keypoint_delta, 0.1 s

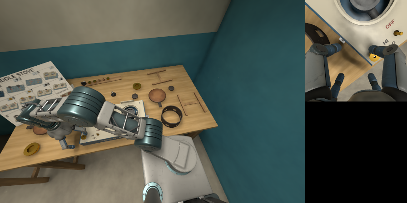R -467 633 194, 0 100 0, 19 0 -98, 110, tips 0 -65 157, 58 0 157, 0 64 157, -65 0 157. Base. Head -11 55. Camera 706, 0 82 57, 100 0 0

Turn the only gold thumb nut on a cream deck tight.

R500500476501500504503500496t500500500i506500500m500500500r500500500
